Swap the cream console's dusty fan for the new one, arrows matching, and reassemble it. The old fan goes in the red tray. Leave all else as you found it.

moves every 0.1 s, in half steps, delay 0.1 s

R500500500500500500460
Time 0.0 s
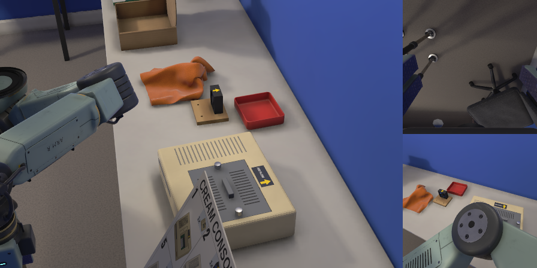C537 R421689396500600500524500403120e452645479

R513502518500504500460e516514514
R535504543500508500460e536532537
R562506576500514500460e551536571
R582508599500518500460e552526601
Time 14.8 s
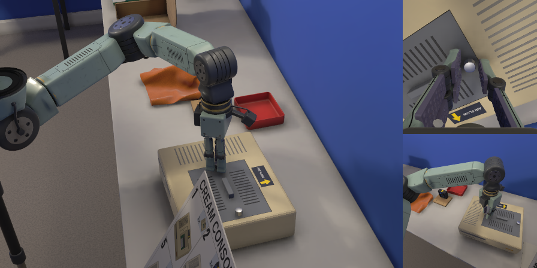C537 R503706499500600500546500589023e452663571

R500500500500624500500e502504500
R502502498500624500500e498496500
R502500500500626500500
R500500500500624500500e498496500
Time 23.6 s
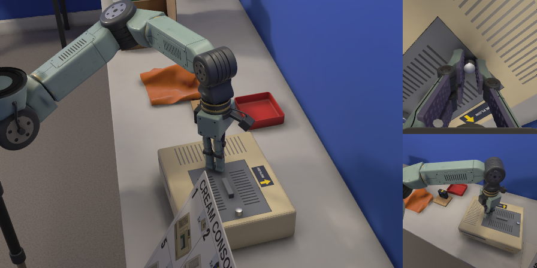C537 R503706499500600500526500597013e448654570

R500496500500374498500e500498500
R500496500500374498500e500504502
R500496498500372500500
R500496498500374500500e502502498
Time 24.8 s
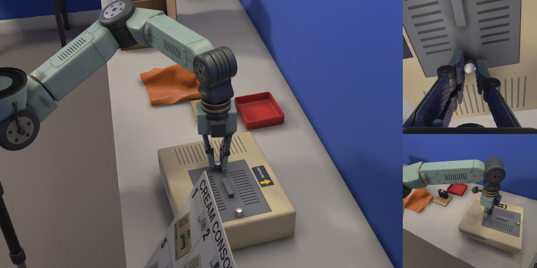C537 R503706499500600500400500492013e448654570

R500496500500502500509
R500496500500512500500
R500500500500552500500
R500502500500596500500
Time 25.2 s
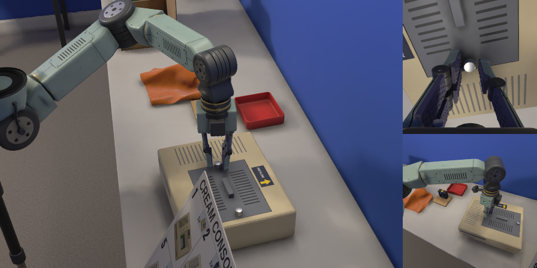C537 R503706499500600500400500506023e448655570

R500502500500620500500
R500502500500624500500e515540504
R500502500500624500500
R500502500500626500500
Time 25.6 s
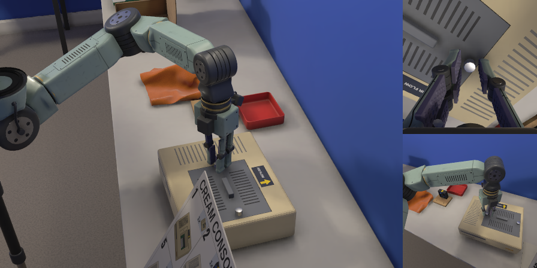C537 R503706499499600500440500580022e451662571

R500500500500626498500e502504500
R500500500500628498500
R500500502500626500500e502506500
R502502500500624500500e500494498
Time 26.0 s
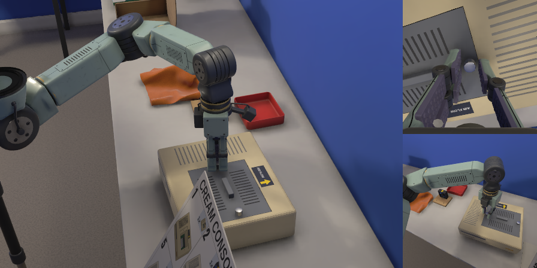C537 R503706499500600500525500597022e452664571

R502500500500624500500
R500498500500626500500e498494500
R500502498500626500500e498496500
R500500500500624500500
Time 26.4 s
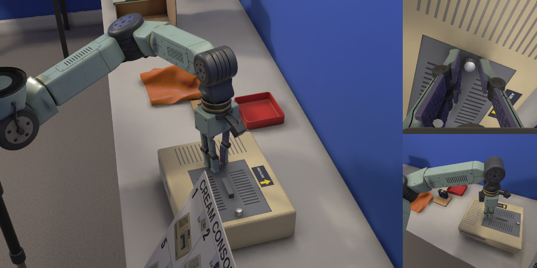C537 R504706499500600500591500542022e452663571

R500500500500626500500e500500500
R500500500500626500500e498496500
R500500500500626500500
R500500498500626500500e500500500
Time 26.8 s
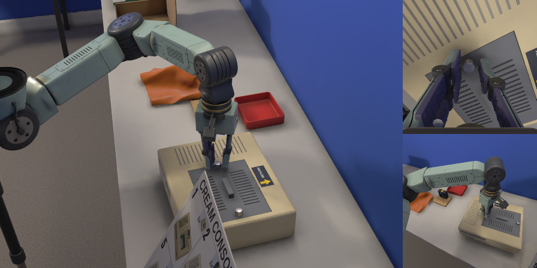C537 R503706499500600500589500455022e452664571

R500502500500624500500e498500502
R498500500500626500500
R500500500500628500500e498496500
R500502500500622500500
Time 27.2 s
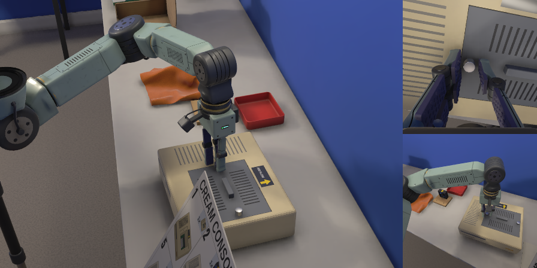C537 R503706499500600500521500402022e452664571

R498500500500622500500
R500500500500616500485
R502500500500578500500
R500500500500526500500
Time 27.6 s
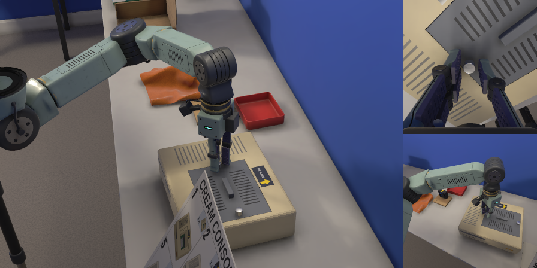C537 R503706499500600500448500414018e453667571

R500500500500458500500
R500498500500406500500
R500498500500380500500e488464500
R500498500500374500500
